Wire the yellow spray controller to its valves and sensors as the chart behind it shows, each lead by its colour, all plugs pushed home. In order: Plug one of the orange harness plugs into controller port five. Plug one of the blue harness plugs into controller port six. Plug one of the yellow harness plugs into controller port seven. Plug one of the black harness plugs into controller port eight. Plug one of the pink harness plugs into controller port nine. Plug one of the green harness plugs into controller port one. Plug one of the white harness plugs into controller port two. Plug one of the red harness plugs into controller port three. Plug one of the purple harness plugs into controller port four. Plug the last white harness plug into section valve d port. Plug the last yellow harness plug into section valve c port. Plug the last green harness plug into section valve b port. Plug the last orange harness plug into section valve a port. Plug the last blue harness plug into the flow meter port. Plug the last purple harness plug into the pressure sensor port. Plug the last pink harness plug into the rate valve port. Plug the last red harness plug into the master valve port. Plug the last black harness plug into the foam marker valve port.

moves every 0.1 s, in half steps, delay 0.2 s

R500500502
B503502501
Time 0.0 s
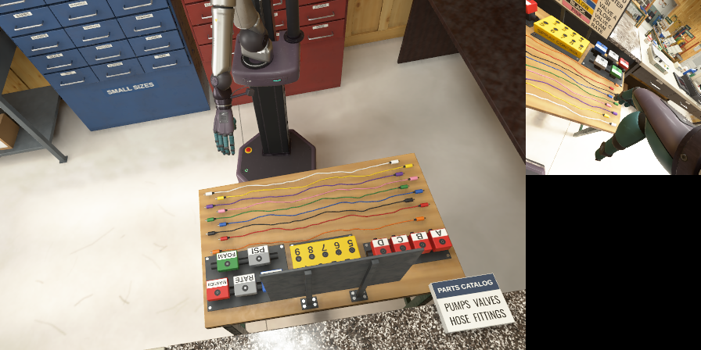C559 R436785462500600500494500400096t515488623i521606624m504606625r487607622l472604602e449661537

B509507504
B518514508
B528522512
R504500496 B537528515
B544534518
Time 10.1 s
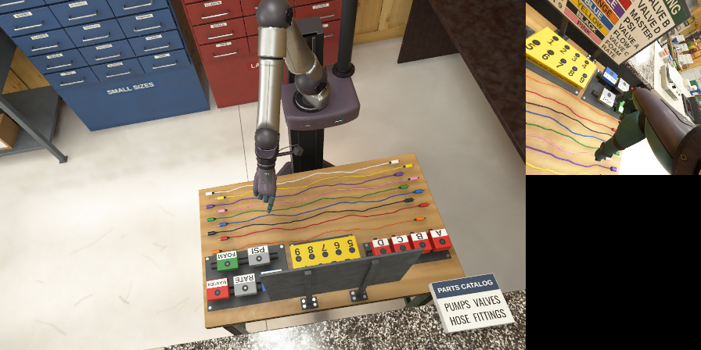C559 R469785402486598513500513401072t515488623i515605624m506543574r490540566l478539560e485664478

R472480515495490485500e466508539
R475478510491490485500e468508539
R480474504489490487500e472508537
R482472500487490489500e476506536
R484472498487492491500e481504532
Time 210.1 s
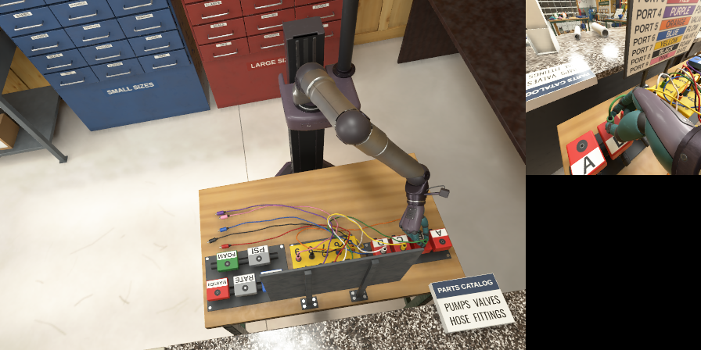C559 R603819366544579457433498426002t515536624i515561625m507545562r490543556l478542551e538716416

hold
hold
R498508504t502517494i503483494m500500501
R497512506t503526489i505474489r500500501
R497514506t503529487i505471487
R497516506i506471486e499518494
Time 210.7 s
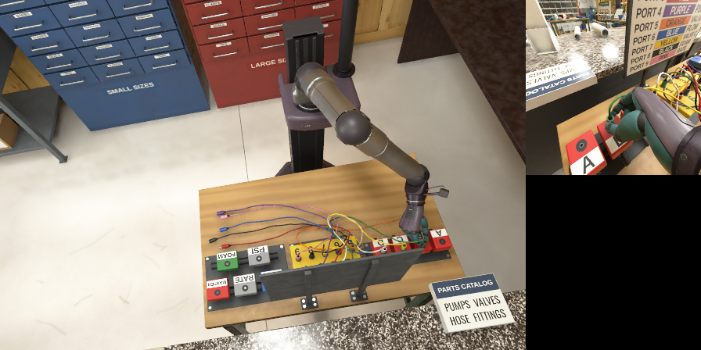C559 R603819365544579457433497426002t516536624i516561625m507545563r490543556l478542551e538716416

R497518506t503529487r500500499
R497520506m500500499
R499524508
R499524508
R501520506
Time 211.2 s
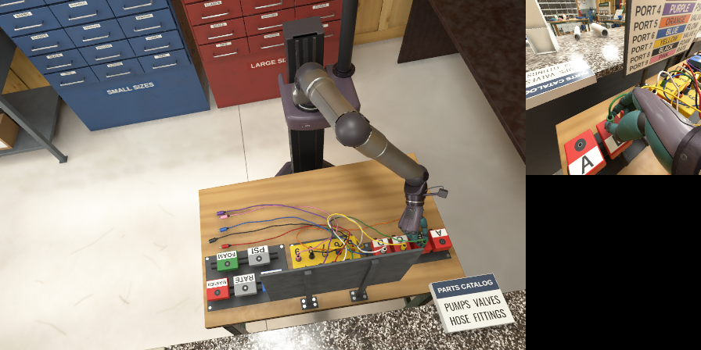C559 R602820366544578456433497426001t518536624i516560625m507545563r490543556l478542551e538718415

hold
hold
R500508504
R500500504t500520492i504479492m500500502r500499502l500499501
R500496502t498504498i501495498m500499507r500498506l501499503
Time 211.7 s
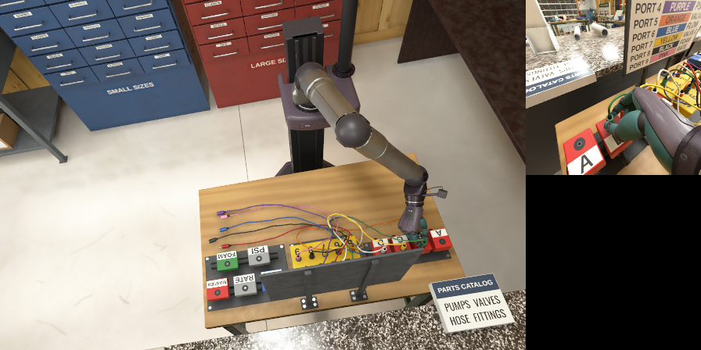C559 R603821366544578456433497426001t518536624i516560625m507545562r490543556l478542551e538719415

R500494502t497492500i499506500m500500507l501498507
Rt497491500i498507500m499499509l501499505
Rt497490501i498507501m500498505r500500502l500499502
Rt499495501m500499504r500500502l500500502
Rt500499500i500501500m500500502r500500502
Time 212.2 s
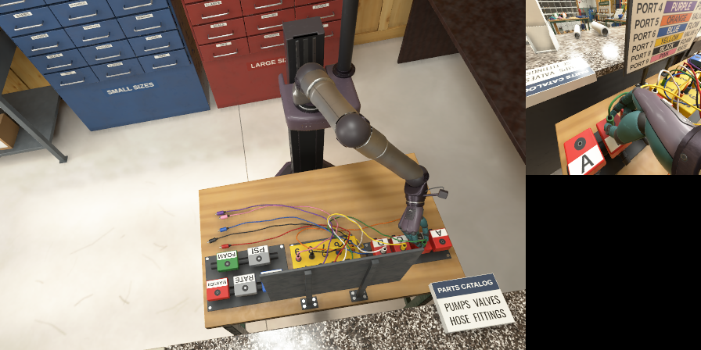C559 R603821366544579457433498426011t516529624i515566625m506544572r490541562l479540557e538718415

R498498502i500499500r500500502
Rr500500502l500500501
R493494507t500505499i500497499r500500502
R485486515t500510498i501492498m500500498r500500499l501500500
R469472527t500503499i500496499m500501500r500500501l501500501
R456456538t501506499i501492499m500500498r500500499l501500499
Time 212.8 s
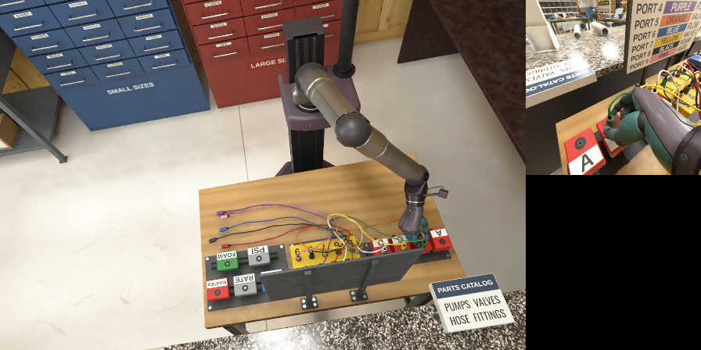C559 R602820367544579457433498426009t515530624i515564625m506543574r490540565l478540559e537717415

R455450546504506502500t500495501i500504501m500500501r500500501l500499501
R465454547507514507500r500500501
R483470547513532511500i499506501
R503486551522552518500
R515498552532570521500
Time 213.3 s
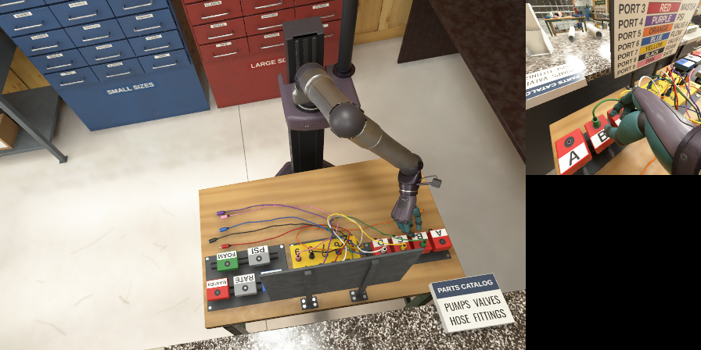C559 R595812374539581457428498430010t515529624i516565625m506543574r490540566l479539560e534708418

R521506552540578522500
R521512548544582518500
R522514544547582515500
R522516538547582509500
R521518534548582505500
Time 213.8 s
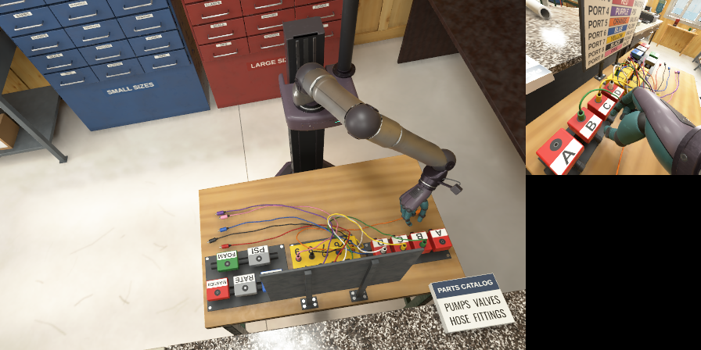C559 R598814383508594467404499474011t515528624i515566625m506543574r490540566l479539560e547717419

R517518530546582499500
R513520529547582493500
R511520527543582488500
R509522527544582482500
R510522525540582478500
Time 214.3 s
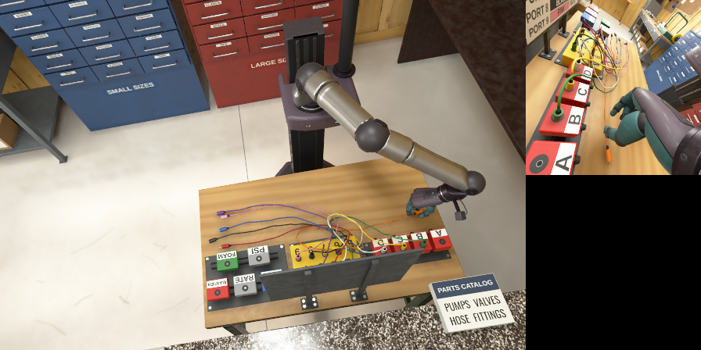C559 R601818391499600498405499530011t515528624i515566625m506543574r490540566l479539560e554734418

R507524527539582474500
R505526527535580469500
R505528531531580467500
R505530533526582462500
R507532535522582460500
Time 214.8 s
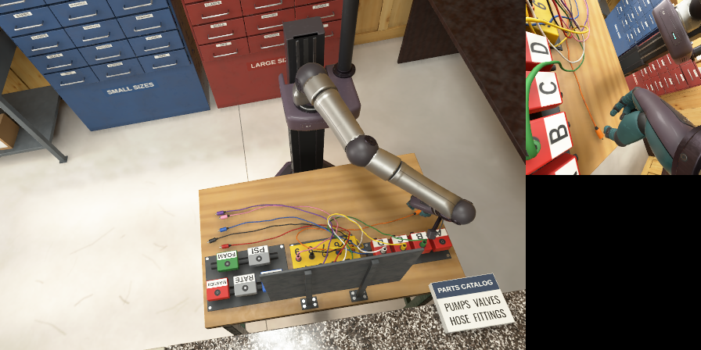C559 R604823397521596519435500576011t515528624i515566625m506543574r490540566l479539560e543745412

R506534537518580458500
R508536541514578457500e339558486
R510540539510566463500e359576500
R511544535505548472500e395574510
R509538527502528482500e443562510
